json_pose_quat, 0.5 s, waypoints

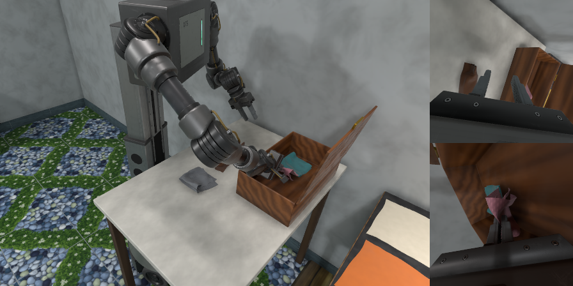R 534 -7 84, 32 75 -58, -23 -53 -82, 4. L 344 189 180, 53 10 -84, 83 -27 49, 45. Base. Camera 563 -957 822, -27 78 -57, 94 35 4
{"right": {"position": [0.534, -0.007, 0.084], "rotation": [0.451, -0.869, 0.180, -0.092], "gripper": 0.004}, "left": {"position": [0.344, 0.189, 0.180], "rotation": [0.129, 0.756, 0.592, 0.247], "gripper": 0.045}, "base": [0.000, 0.000, 0.000]}

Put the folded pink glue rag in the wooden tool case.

{"right": {"position": [0.529, -0.017, 0.078], "rotation": [0.423, -0.883, 0.181, -0.090], "gripper": 0.002}, "left": {"position": [0.344, 0.188, 0.181]}}
